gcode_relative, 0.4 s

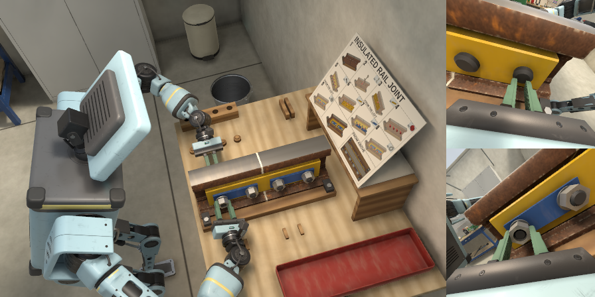R 458 -75 99, -1 100 0, 93 1 -36, 35. L 457 75 97, 2 -90 -43, -100 -3 1, 16. Base. Camera 458 -764 1316, 4 61 -79, 97 -21 -12

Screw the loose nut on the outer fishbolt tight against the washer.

T1 G91 G1 X-0.7 Y0.7 Z2.1 A-0.6 B47.6 C0.1 S27.7
